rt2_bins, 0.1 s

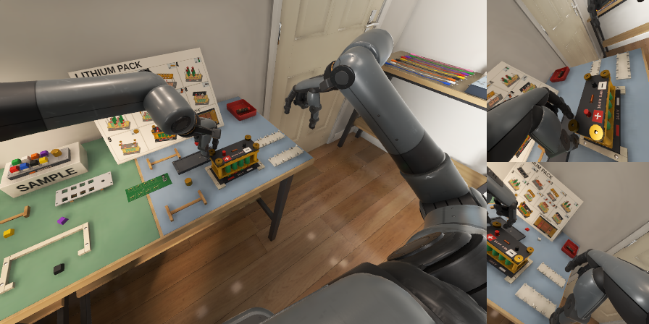R 514 -383 178, 1 1 -100, 99 16 1, 53, tips 17 -1 124, 28 93 126, 6 44 75, -13 40 67. L 563 -110 100, 1 0 -100, -81 59 -1, 16, tips 17 -24 123, 25 -69 125, 6 -43 74, -13 -40 67. Base. Camera 124 -32 504, 63 -27 -73, -40 -92 0

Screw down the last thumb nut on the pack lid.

0 128 128 128 128 128 128 115 128 128 128 128 128 128 128 128 128 128 128 128 127 127 128 128 128 133 212 128 128 128 128 128 128 128 128 128 128 128 128 128 128 128
